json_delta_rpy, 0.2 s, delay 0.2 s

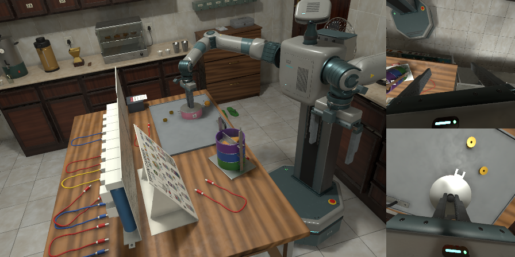R 519 -477 78, 0 0 -100, 1 -100 0, 23. L 506 501 306, 0 0 -100, 0 100 0, 128. Base. Camera 1219 963 915, -37 -76 -53, -86 49 -11

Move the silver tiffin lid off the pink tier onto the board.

{"right": {"position": {"x": 7.7, "y": 11.8, "z": 17.0}, "grip": 0.00}}
